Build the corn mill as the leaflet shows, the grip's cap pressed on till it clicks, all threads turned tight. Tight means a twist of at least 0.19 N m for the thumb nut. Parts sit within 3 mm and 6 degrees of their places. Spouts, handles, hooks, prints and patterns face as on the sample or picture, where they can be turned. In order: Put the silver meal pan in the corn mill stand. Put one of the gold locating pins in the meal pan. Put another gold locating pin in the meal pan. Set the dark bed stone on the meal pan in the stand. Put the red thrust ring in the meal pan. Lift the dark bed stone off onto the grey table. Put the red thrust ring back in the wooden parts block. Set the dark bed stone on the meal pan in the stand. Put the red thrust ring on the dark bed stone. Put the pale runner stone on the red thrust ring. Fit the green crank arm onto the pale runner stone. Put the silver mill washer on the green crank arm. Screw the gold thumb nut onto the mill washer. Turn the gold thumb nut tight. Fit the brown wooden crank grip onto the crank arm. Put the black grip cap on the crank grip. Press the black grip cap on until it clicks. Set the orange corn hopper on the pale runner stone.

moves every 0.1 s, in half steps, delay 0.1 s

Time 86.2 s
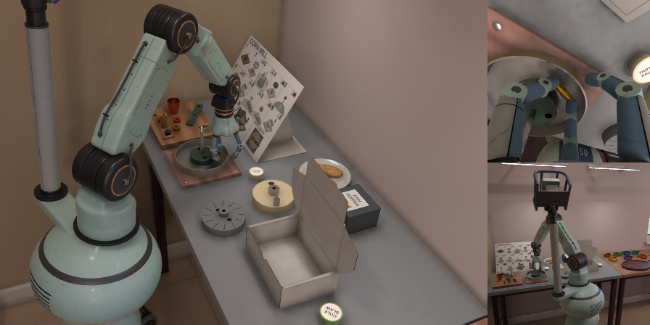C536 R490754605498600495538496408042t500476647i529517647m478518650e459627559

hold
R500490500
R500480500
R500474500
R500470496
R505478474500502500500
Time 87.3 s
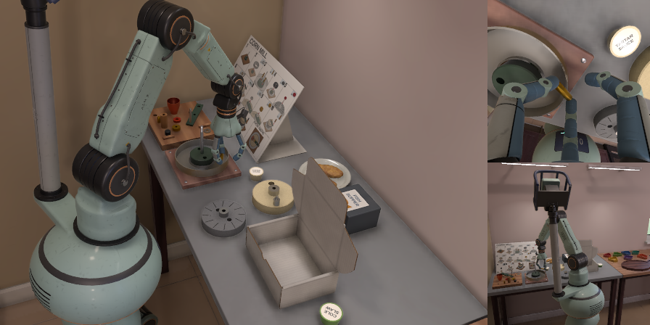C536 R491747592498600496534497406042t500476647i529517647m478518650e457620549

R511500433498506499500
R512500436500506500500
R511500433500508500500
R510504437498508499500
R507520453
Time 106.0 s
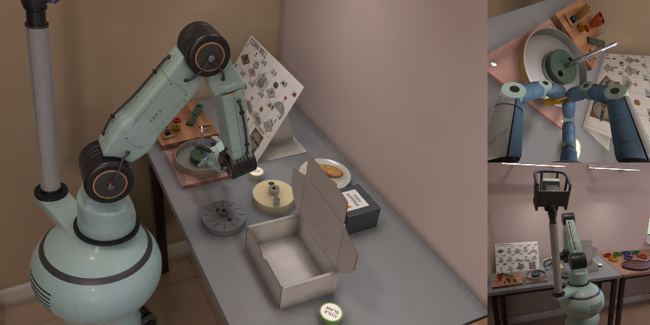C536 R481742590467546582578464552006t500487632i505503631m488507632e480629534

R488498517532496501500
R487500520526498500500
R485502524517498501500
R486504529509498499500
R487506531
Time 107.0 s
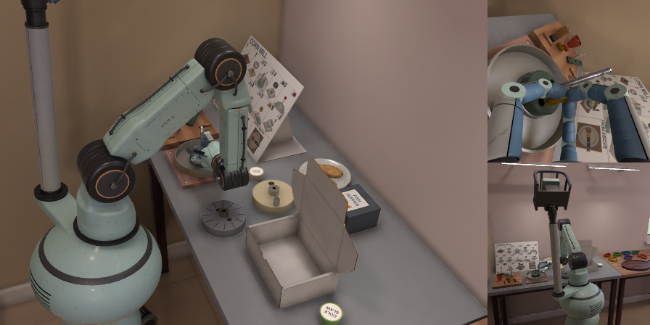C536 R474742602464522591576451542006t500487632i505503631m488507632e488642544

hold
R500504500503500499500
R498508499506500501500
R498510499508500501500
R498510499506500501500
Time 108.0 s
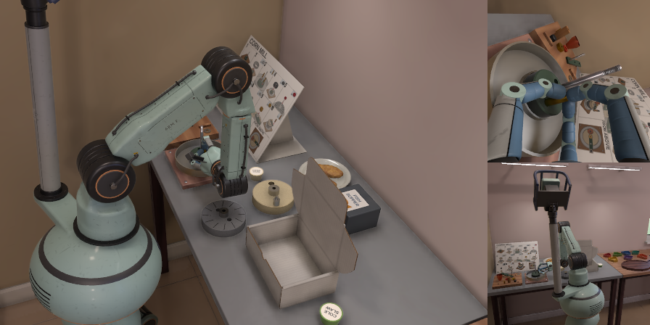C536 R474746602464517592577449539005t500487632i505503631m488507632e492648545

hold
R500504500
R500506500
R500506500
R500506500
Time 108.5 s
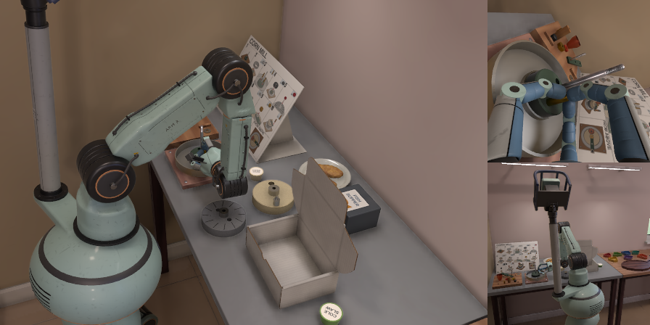C536 R474746602464517592577449539006t500487632i505503631m489507632e493649545

hold
hold
hold
Rt500502499i499499500m502497499
Rt500499500i499500500m501500500
Rt500498500i502501500m498501500
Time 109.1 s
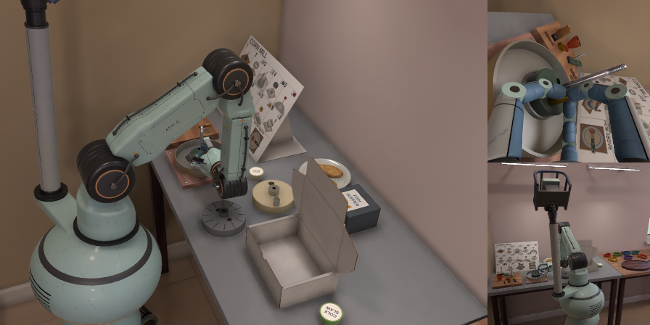C536 R474747602464517592577449539006t500487632i506503632m489508632e493649545

Rt500496500i504502500m496502500
Rt500494500i510505500m494502500
Ri510506500
Rt500499500i506504500m499500500
Ri502501501
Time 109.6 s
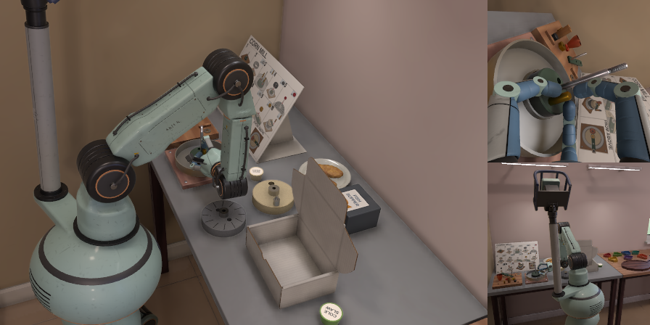C536 R474747602464517592577449539021t500481632i515509632m484510632e493649545

hold
Rm500500501
Rt500500501
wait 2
R504494491
R508486482
R509480473
R512476468
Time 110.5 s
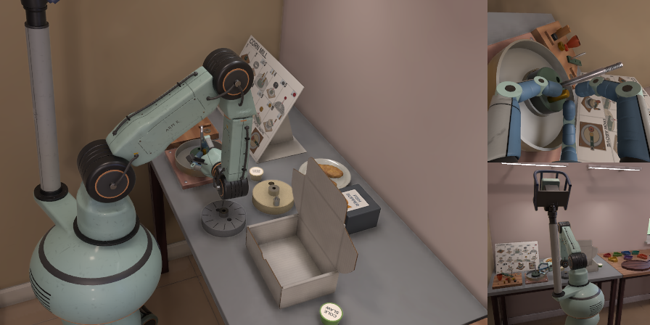C536 R475745599464517592577449539021t500482633i516509633m484510633e493647542

R512478472
R509484480
R505492489
R502496496
hold
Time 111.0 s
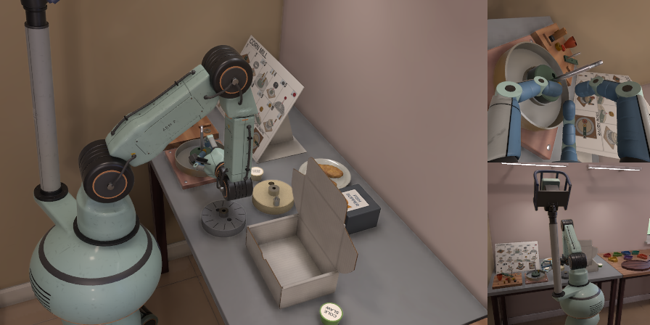C536 R477741594464517592577449539021t500482633i516509633m484510633e493643537

hold
Ri501501500
Rt500492506i507504506m494503506
Rt500477513i524514515m477513515
Rt500457515i539523515m461522515
Rt500451508i545526507m454526507
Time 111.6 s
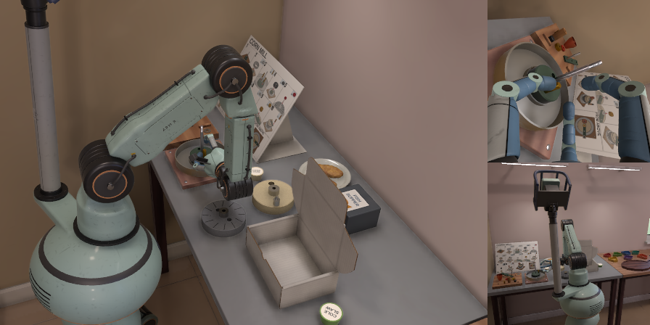C536 R477740594464517592577449539053t500466643i530518644m470517644e492643537

Rt500465501i530518500m469518500
Rt500478497i518510497m482510497
hold
hold
hold
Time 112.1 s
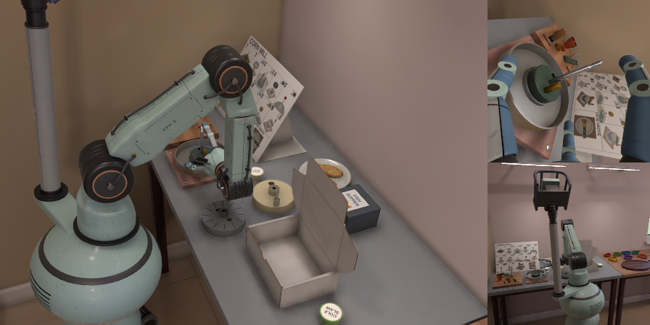C536 R477740594464517592577449539142t500418647i570540647m430540647e492643537

R500490500t500506500i495497499m504498499
R500476500498500499500t500513500i490494500m510494500
R499464502492498488500i491495499m509495499
R498460506484496476500t500509499i491495499m509495499
R496470509475492463500t500506500i490494500m509495500
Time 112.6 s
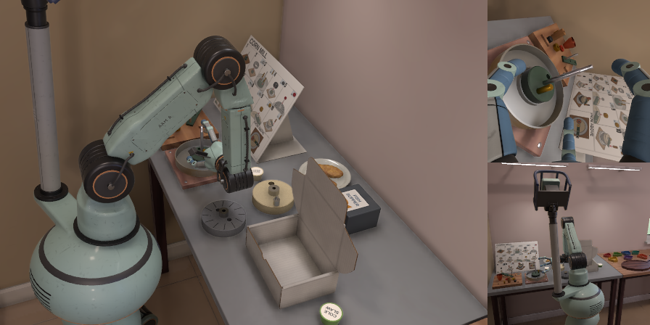C536 R477735594464523591573446542124t500430647i560535647m439535647e488637536

R496484509468488454500t500505500i489494500m510494500
R495492511467484451500t500506500i489494500m510494500
R495492511466482453500t500507500i489494500m510494500
R497492512465480455500t500508500i489494500m510494500
R497492512462476456500t500508500i489494500m510494500
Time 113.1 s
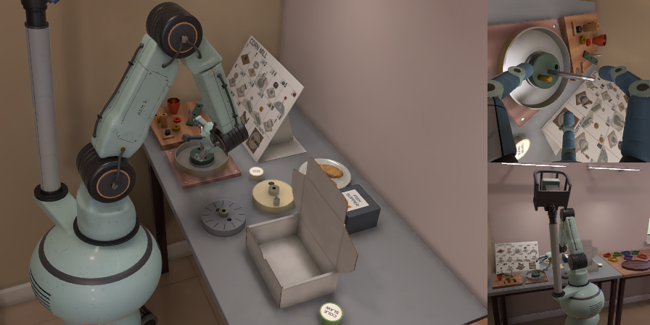C536 R476732596472566570535439571090t500442647i543525647m456525647e458614533

R494494513461474459500t500508500i490494500m510494500
R494494513460472461500t500509500i490494500m511494500
R494494513460470466500t500509500i490494500m511494500
R496494514460468467500t500511500i490494500m511494500
R496496514459466469500t500512500i490494500m511494500
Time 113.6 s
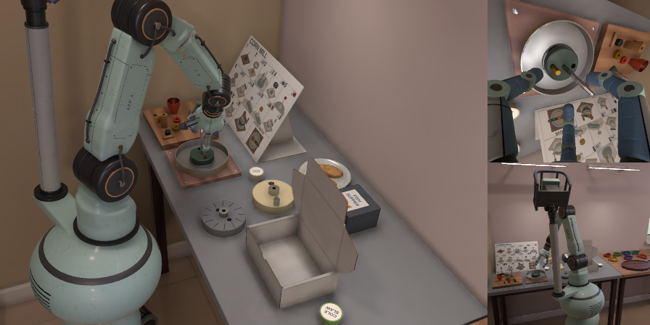C536 R475732599486593534493464593057t500456647i528516647m471516647e445609533

R496498514458466471500t500512500i490494500m511494500
R497506512460470476500t500513500i496497500m505497500
R499516508464474482500t500513500i495497500m505497500
R498522504476484490500t500513500
R500522500491494496500t500507497i489494495m512493495
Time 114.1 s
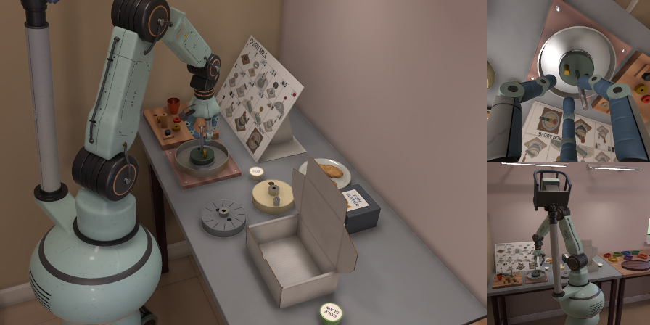C536 R475734601499600502465498594031t500474647i519511647m481511647e444612541

R501514498t500504500i499499500m502499500
Rt500507497i491495496m509495496
Rt500501501i504502502m496502502
hold
R501504498
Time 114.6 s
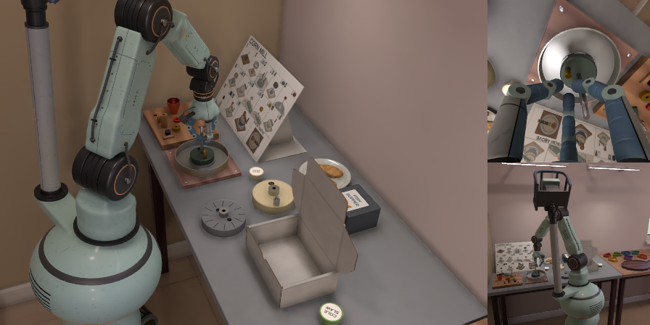C536 R475736601500600500464500593016t500482645i513507645m487507645e445614544

R501514498
R501526498500498500500
R501536498
R501538498
R501534498
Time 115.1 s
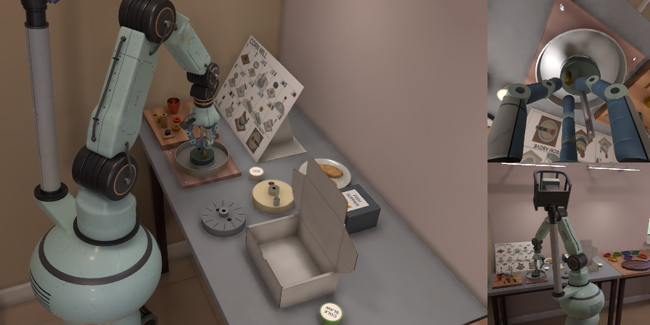C536 R475742600500600500463500593022t500481646i517509646m484509647e447615547

R500524500
R500512500
hold
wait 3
Rt500504500i496498500m505497500
hold
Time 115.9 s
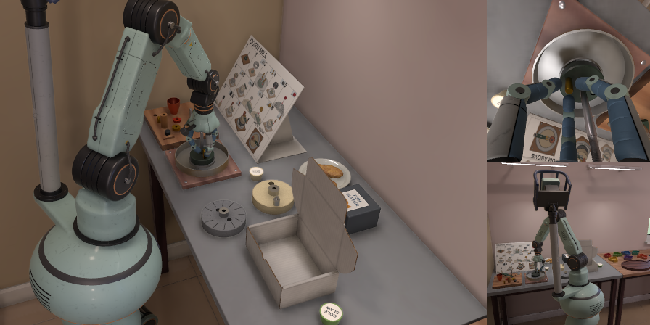C536 R475747600500600500463500593022t500481646i517509646m484509647e449617550

Rt500505500i496498500m505497500
Rt500504500i496498500m505497500
Rt500504500i496498500m505497500
Rt500504500i496498500m505497499
Rt500505498i493496497m508496496
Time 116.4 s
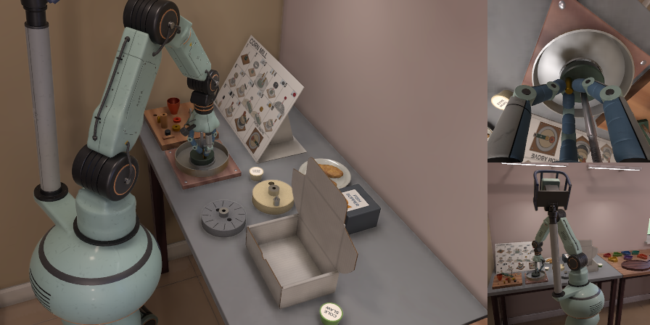C536 R475747600500600500463500593010t500487647i512507647m490506647e449617550

Rt500516490i479488485m522488484
Rt500526482i468482471m533481470
Rt500528480i465480467m535480466
hold
hold
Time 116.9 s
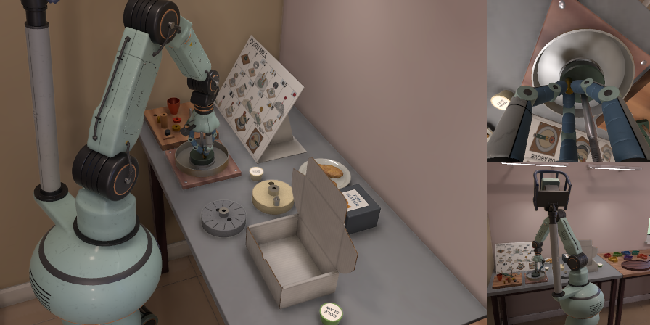C536 R475747600500600500463500593005t500490645i510506646m492505646e449617550

hold
hold
R500496500
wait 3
R500504500499498502500
R500510500
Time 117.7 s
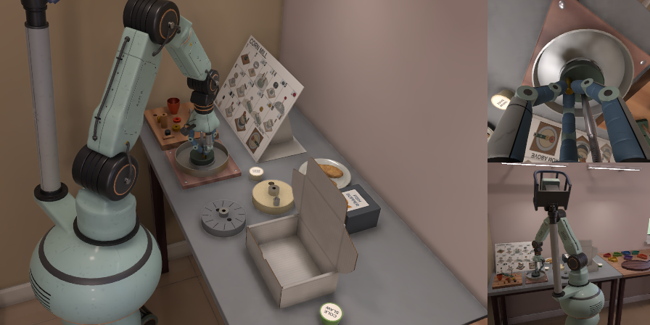C536 R475746600500600500463500593005t500490645i510506646m492505646e449617550

R500516500
R498520499
R499522497
R499520497
R500518500
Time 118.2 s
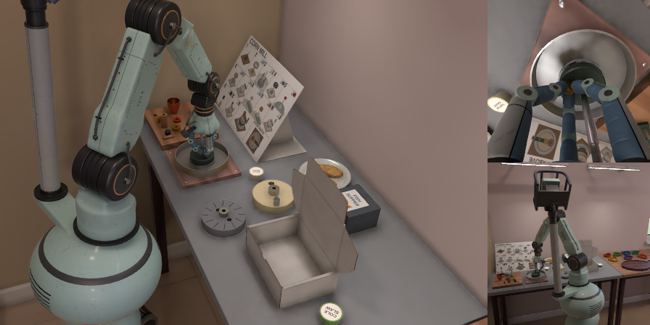C536 R475749600500600500463500593005t500490645i510507646m492505646e450618552

R500512500
R498506499
R498502499
hold
R498502499
hold
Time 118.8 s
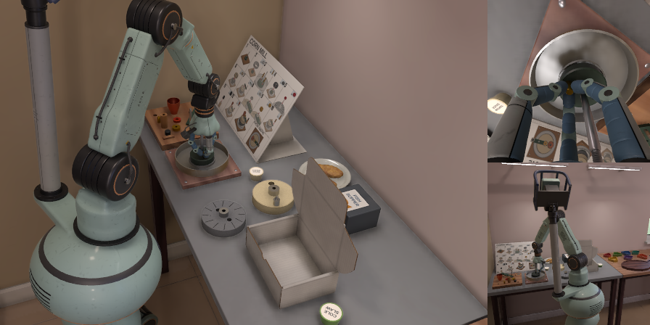C536 R475750600499600500463500593006t500490645i510507646m492505646e450619552

hold
Rt500514492i481488486m520489486
Rt500501500i499500500m501500500
Rt500498500i502501500m498501500
Rt500496500i503502500m497502500
R500502500t500493500i505502500m493504500
Rt500492500i505502500m493504499
Rt500496501m495503500
Rm498501500
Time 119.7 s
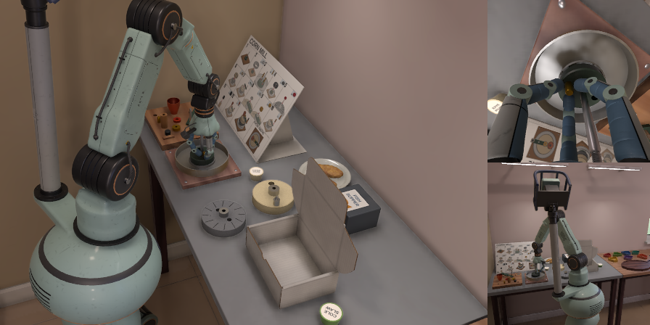C536 R475750600499600499463500593019t500482646i515509646m485509646e450619552

R500494500
R500482500
R500460500
R498438499
R498418499
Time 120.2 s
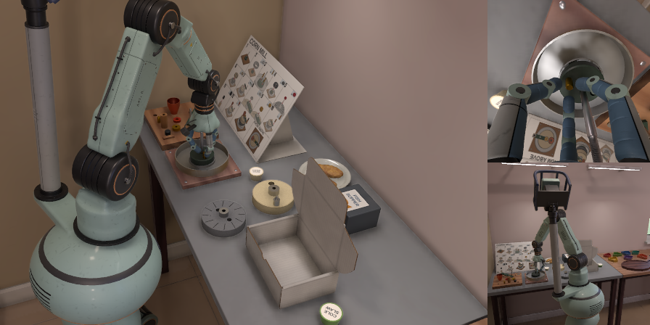C536 R475745600499600500463500593023t500481646i517510646m483510646e448617549

R500402500
R495398507499504502500
R485402520497508501500
R471426542498516499500
R455462565500526500500
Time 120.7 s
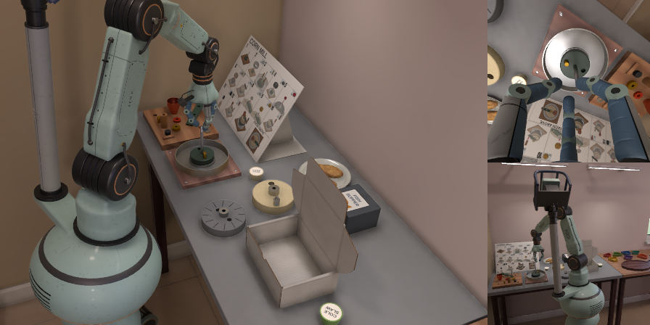C536 R473717603499600499467501594023t500481646i517510646m483510646e440609537

R444498580499530502500
R440522585499532502500
R440534583502532501500
R441536581502532501500
R441536581502532501500
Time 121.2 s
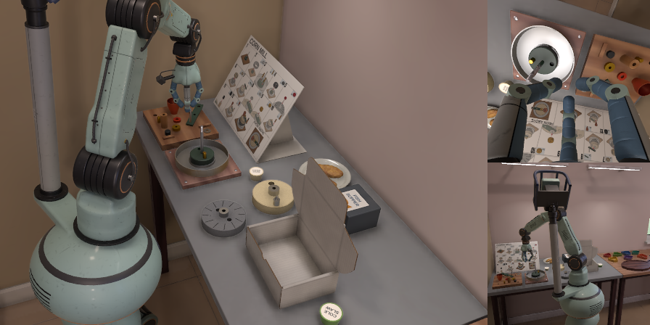C536 R459719622499600499492501600023t500481646i517510646m483510646e439614549

R443536582502530501500
R443536582502532501500
R443536582502532501500
R441538581502532501500
R444540580504530502500
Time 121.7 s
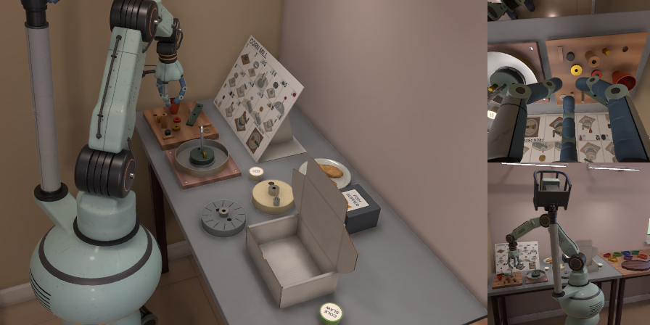C536 R443728645499600499522502597023t500481646i517510646m483510646e435626568

R450548570504526502500
R463560551502520501500
R478560532502512501500
R492546514502506501500
R498524504
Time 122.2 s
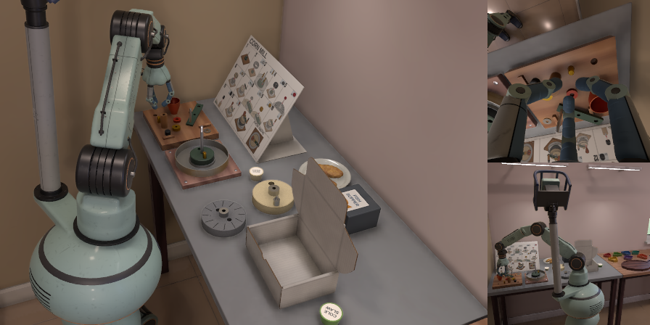C536 R431742661499600499543501590023t500481646i517510646m483510646e430641583

R501510498
hold
R502500501
hold
R500506500
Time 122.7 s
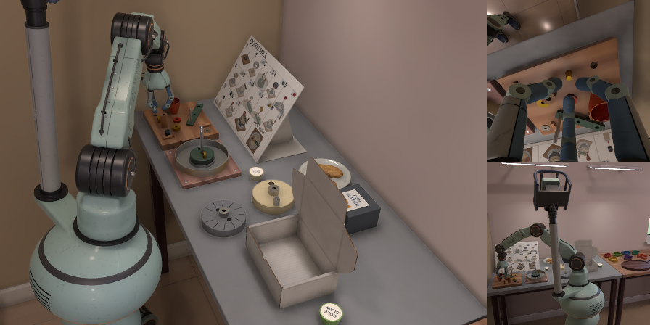C536 R431745661499600500544501590023t500481646i517510646m483510646e430642584

R500518500499500497500
R502530501
R501538503
R501536503
R500528500
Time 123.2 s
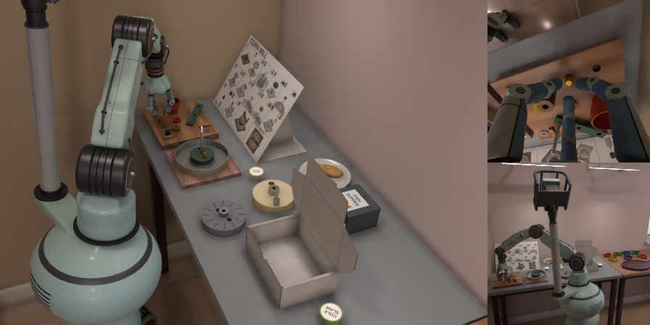C536 R431751662500600499544501590023t500481646i517510646m483510646e430645586

R500516500
R500506500
hold
hold
Rt500505500i497498500m504498500
hold
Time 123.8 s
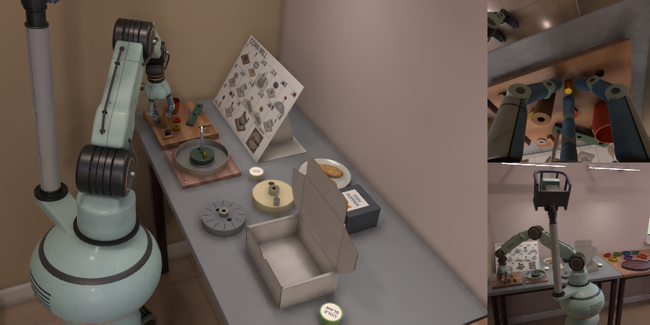C536 R431755662500600499544500590023t500481646i517510646m483510646e430647588

Rt500505500i497498500m504498500
Rt500505500i496498500m504497500
Rt500505500i496498500m504497500
Rt500505500i496498500m504497500
Rt500501500i500499500m501500500
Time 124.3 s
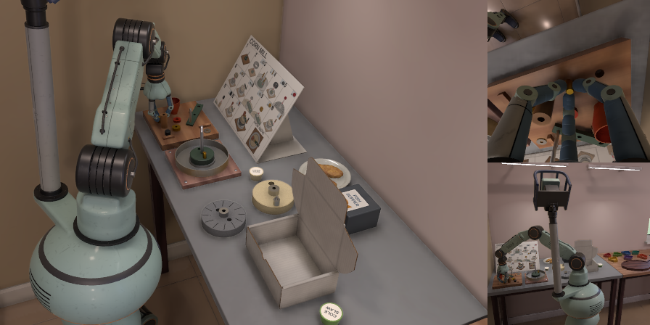C536 R431755662500600500544500590010t500489647i512507647m488507647e430647588

Rt500511493i486492491m514492491
Rt500522485i473484479m527484478
Rt500529479i465480468m535480467
Rt500527480i466480469m534481468
R500500500m534481469
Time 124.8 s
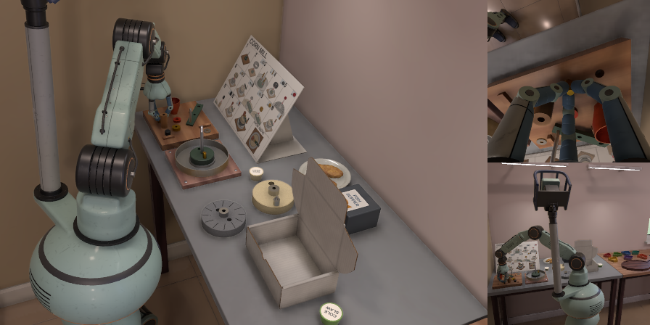C536 R431755662500600499544501590005t500492645i510506645m490505645e430647588

Rt500526481
Rm534482469
Rt500520485i470484472m532488472
Rt500517488i475484477m529489476
R500494500t500495505i502499503m502505503
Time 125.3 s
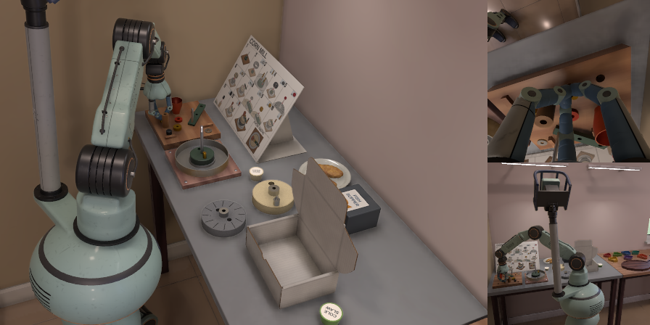C536 R431755662500600500544500590000t500498641i505505643m491499643e430647588

R500484500
R500466500t500497504i499499502m504504502
R500446500t500501502i496498500m507501500
R502432496i494497499m507499499
R502452496t500503498i493496496m508497496
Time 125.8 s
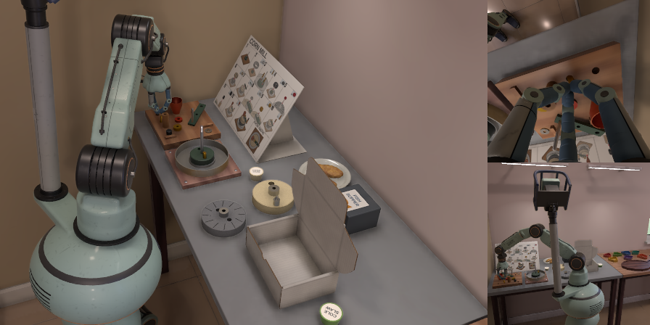C536 R431746662500600500544500590001t500495647i509505648m491504648e430644585

R501482498t500504498i492496496m509496495
hold
Rm508496496
Rt500501499i496497497m505498497
Rt500493499i503502498m497502498
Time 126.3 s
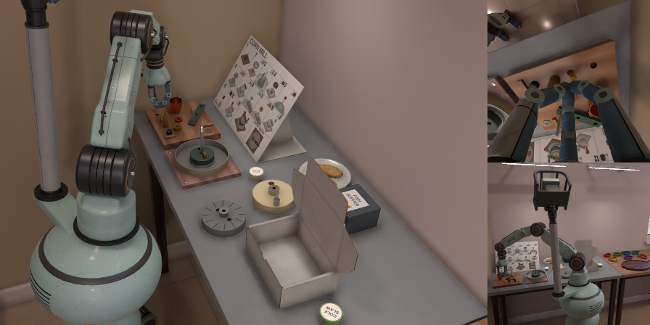C536 R431742661500600500544500590000t500495647i507505648m492504648e430641583

Rt500485500i510505499m491506499
Rt500485500i510506499m490507499
Rm492505500
Rt500497500
hold
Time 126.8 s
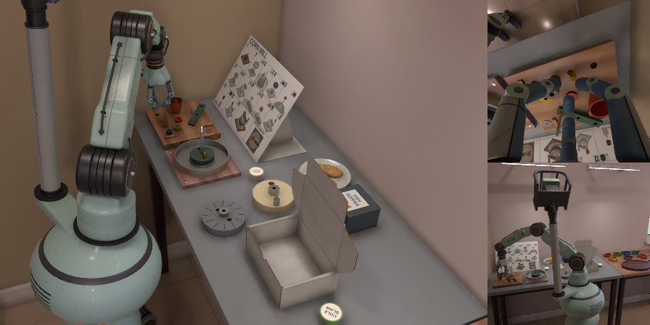C536 R431742661500600500544500590025t500479646i517510646m483510646e430641583

hold
R501506503
R505514504
R508524508
R509530510
R508536508
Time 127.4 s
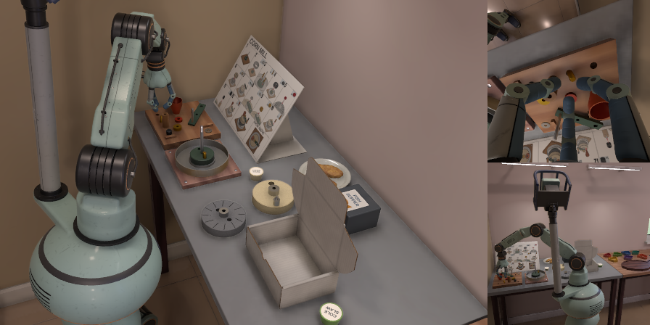C536 R432745662500600500544500590026t500479646i518510646m482511646e431643585

R506536507
R503534503
R500530500
R500526500
R500520500
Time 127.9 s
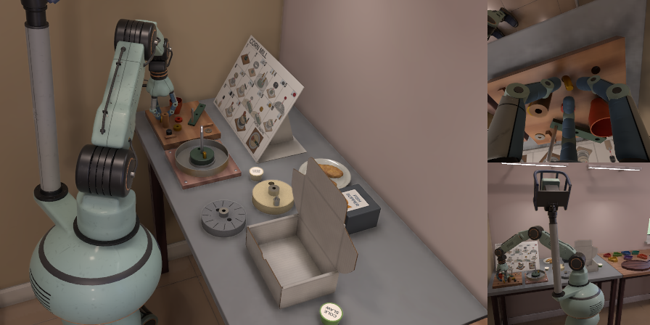C536 R434754663500600499544501590026t500479646i518510646m482511646e431648588

R500512500
hold
hold
Rt500502500i499499500m502499500
Rt500505500i497498500m504498500
hold
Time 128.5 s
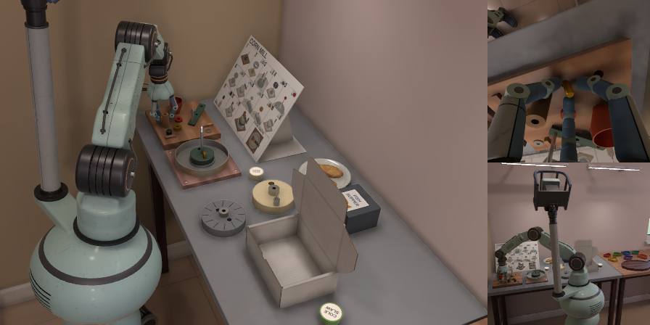C536 R434757663500600499544500590024t500480646i518510646m483510646e431650589

Rt500505500i497498500m504498500
Rt500504500i497498500m504497500
Rt500504500i497498500m504497500
Rt500505500i496498500m504497500
Rt500499500i496498500m504498500
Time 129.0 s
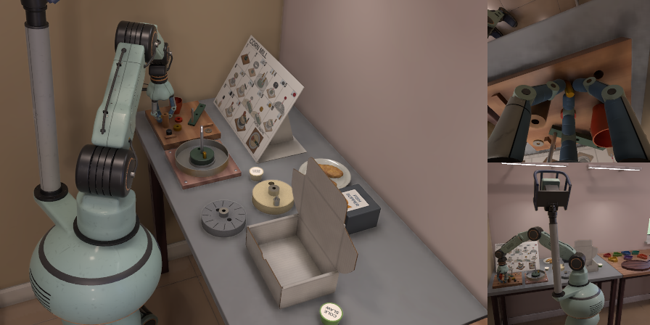C536 R434757663500600499544500590011t500487647i513507646m489506647e431650589

Rm501500500
Rt500504498i498499499m503498498
Rt500511496i491495495m510494494
Rt500515493i485491490m517491489
Rt500516492i482490488m519489487
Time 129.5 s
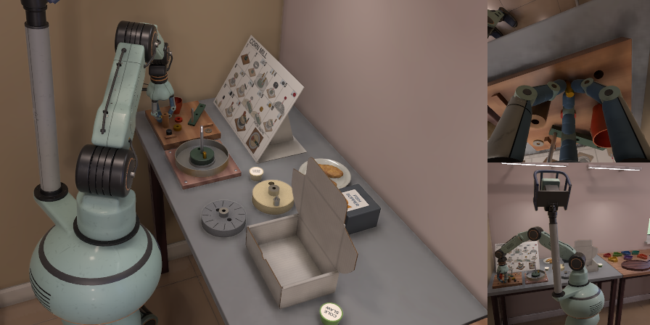C536 R434757663500600499544501590007t500488647i510506646m491505646e431650589

hold
hold
R499498497
R499496493
R498486495
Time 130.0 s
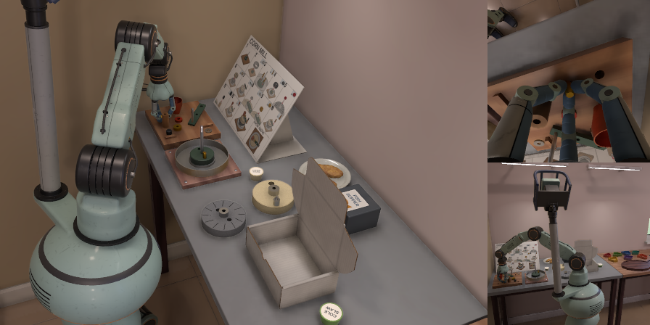C536 R433757663500600499544500590006t500489646i510506646m491505646e431649589

R499474497
R499466497
R501460498
R503440497
R507422490t500515492m518490489
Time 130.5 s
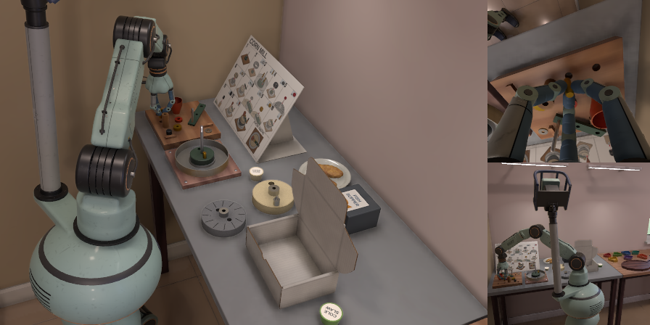C536 R434746662500600500544500590006t500489646i510506646m491505646e431643585

R522420468500504500500
R541430446498508499500
R552444429497510501500
R557456422499510502500
R558464420500510500500
